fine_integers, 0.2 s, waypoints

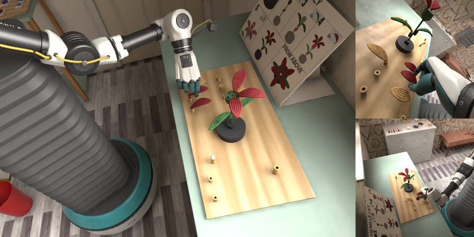R 496 -343 64, -3 -2 -100, -45 -89 3, 11, tips 15 29 124, 15 66 125, 7 43 71, -10 41 63, -21 39 57. Base. Camera 201 -842 712, 23 55 -80, 81 -57 -16
49593,-34288,6387,30306,-7275,-339,1138,1507,2853,12437,1489,6634,12514,680,4346,7081,-957,4076,6295,-2136,3929,5669,0,0,0

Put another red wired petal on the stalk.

49587,-34269,7595,30379,-7292,-370,0,1522,3186,12375,1515,6398,12485,669,4331,7154,-969,4037,6454,-2116,3927,5655,-2,-8,1
